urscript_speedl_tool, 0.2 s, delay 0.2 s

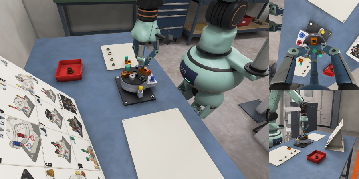R 44 291 467, 0 100 -1, -98 0 -22, 10, tips 0 -12 146, 12 7 147, -11 6 146. Base. Camera 453, 3 68 73, 100 -4 0

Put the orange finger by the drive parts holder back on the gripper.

speedl(in_tool([-0.002, -0.001, 0.021, 0.00, 0.00, 0.00]), a=5)
rq_move(255)
set_thumb([0.000, 0.000, 0.000])
set_index([0.000, 0.000, 0.000])
set_middle([0.000, 0.000, 0.000])
set_base([0.000, 0.000, 0.00])
